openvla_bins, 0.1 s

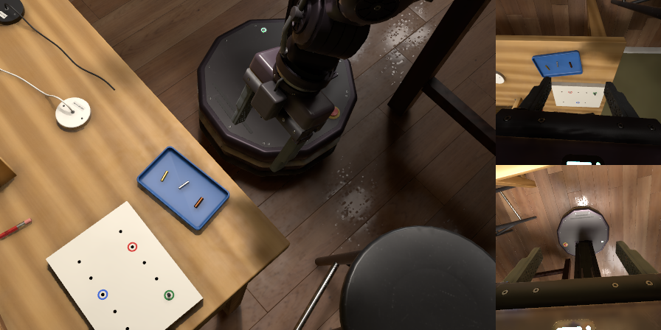R -93 -426 692, -6 38 92, -57 -77 28, 110. L 16 -36 686, -35 56 75, 60 75 -28, 79. Camera 791, 6 -38 -92

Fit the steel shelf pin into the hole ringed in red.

128 128 128 128 128 128 255 111 134 143 120 117 131 90
